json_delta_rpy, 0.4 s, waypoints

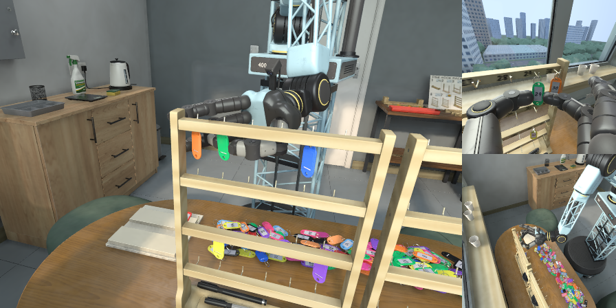R 867 228 1075, 98 -12 -18, -13 -99 0, 15, tips 0 -22 158, 30 101 173, 0 17 160, -30 100 174. Camera 1211 454 1227, -79 -49 -37, -54 84 4

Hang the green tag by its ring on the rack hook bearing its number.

{"arm": {"position": {"x": 0.0, "y": 0.0, "z": -0.1}, "grip": 0.08, "thumb": {"thumb_x": 0.0, "thumb_y": 1.0, "thumb_z": 0.0}, "middle": {"middle_x": 0.0, "middle_y": -1.0, "middle_z": 0.0}, "ring": {"ring_x": 0.0, "ring_y": 0.1, "ring_z": -0.1}}}
